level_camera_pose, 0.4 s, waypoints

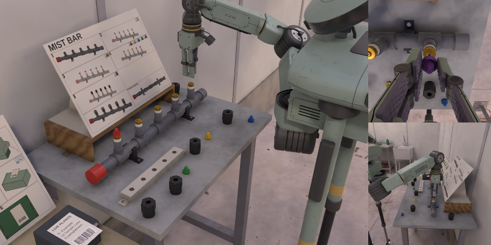R 25 635 1370, 0 100 0, 54 0 84, 20. Base. Camera 798, 0 53 85, 100 0 0
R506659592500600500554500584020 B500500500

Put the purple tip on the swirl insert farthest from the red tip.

R506666592500600500554500584010
